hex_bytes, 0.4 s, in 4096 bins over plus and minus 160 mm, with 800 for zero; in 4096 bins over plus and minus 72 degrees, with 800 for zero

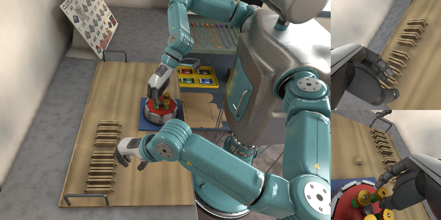R 17 587 619, -1 100 -3, -72 -3 -69, 2, tips 3 33 125, 27 58 125, 6 43 73. L -45 576 337, 0 100 -1, 91 0 -41, 25, tips 15 -27 124, 24 -67 125, 6 -67 125. Base. Camera 1552, 6 72 69, 100 -8 0

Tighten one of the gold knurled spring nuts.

800800800800800800FFF84C7E37F77B78237FF80080080F800800800800800800BBE800800800800800800800800800800800800
